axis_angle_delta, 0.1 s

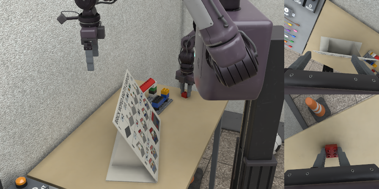R 98 -544 20, 0 0 -100, -73 69 -1, 31. L 483 -11 445, 0 0 -100, 0 -100 0, 110. Base. Camera 305 1059 902, 1 -87 -48, -100 -1 -1

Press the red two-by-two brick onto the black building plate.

right position: 0.0 0.0 0.0; rotation: 0.35 0.94 -0.01 0.2; gripper: 0.0
left position: 0.0 0.0 0.0
base: 0.0 0.0 0.0
